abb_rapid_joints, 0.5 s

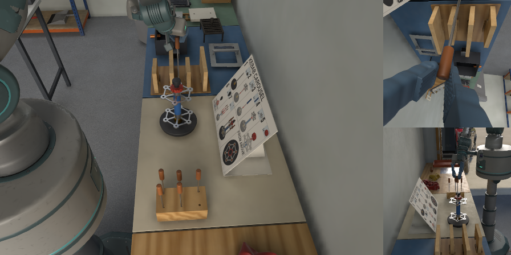R joints -29 43 115 -38 -24 21, 566 367 393, 44 53 -73, -76 65 2, 14. Torso joints 531. Base. Camera 221 -485 944, 29 59 -75, 90 -43 1
MoveAbsJ [-28.9,42.8,114.9,-38.4,-23.8,21.3], vmax, fine, tool0;
g_MoveTo 14.4;
Set_torso [530.6];
Set_base [0.0,0.0,0.0];

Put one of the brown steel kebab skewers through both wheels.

MoveAbsJ [-28.8,44.2,114.9,-36.8,-24.9,19.4], vmax, fine, tool0;
g_MoveTo 0.0;
Set_base [0.1,0.0,0.0];
